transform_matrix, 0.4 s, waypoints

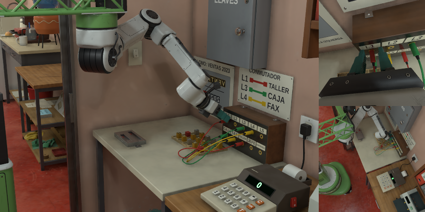R 876 -59 127, 79 -10 -61, -12 -99 0, 34. Base. Camera -307 -1335 664, 54 80 -27, 83 -56 0
matrix: 0.606 -0.124 0.786 0.876 -0.074 -0.992 -0.100 -0.059 0.792 0.003 -0.610 0.127; gripper: 0.034
base: 0.000 0.000 0.000

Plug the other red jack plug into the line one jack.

matrix: 0.601 -0.123 0.790 0.835 -0.069 -0.992 -0.102 -0.060 0.796 0.007 -0.605 0.167; gripper: 0.083
